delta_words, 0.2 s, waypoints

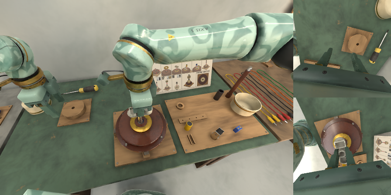R -23 326 224, -2 100 3, -20 -4 98, 21. L -324 354 256, 0 100 0, -20 0 98, 60. Base. Head 6 50. Camera 496, 0 76 65, 100 0 0

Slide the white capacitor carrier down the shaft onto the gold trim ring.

R left 1 down 1 away 3 tipaway 0 close 21 L down 2 away 4 tipaway 0 B500500500 E505502
